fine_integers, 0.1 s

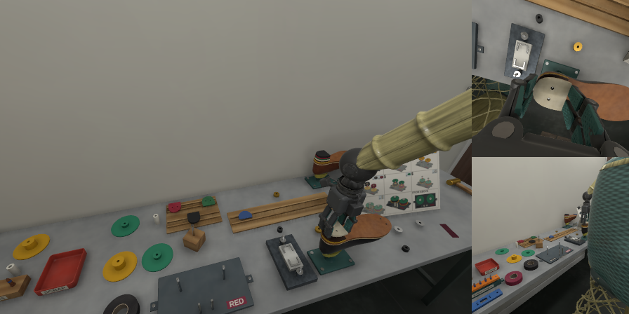R 580 -316 192, 0 0 -100, 26 -97 0, 58. Base. Camera 139 -2 737, 84 -1 -54, -2 -100 0
58038,-31557,19233,-31127,-4042,7,5760,0,0,0

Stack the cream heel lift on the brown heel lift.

58055,-31611,18879,-31127,-4040,12,4960,-23,1,3
